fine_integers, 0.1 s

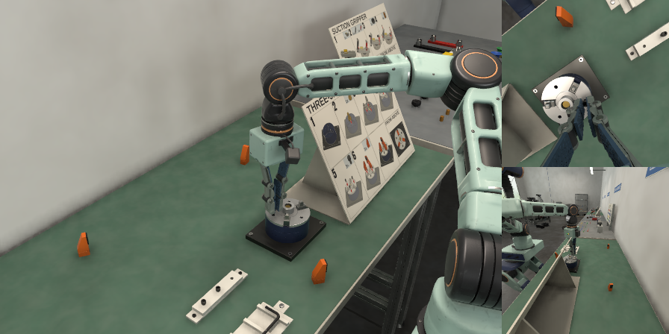R 465 -75 946, 0 0 -100, 31 95 1, 8. Base. Camera -5 614 1573, 51 -67 -54, -79 -61 0
46532,-7547,94634,4941,30983,79,765,0,0,0

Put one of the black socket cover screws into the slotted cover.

46535,-7544,94439,4946,30982,84,7,8,-8,0
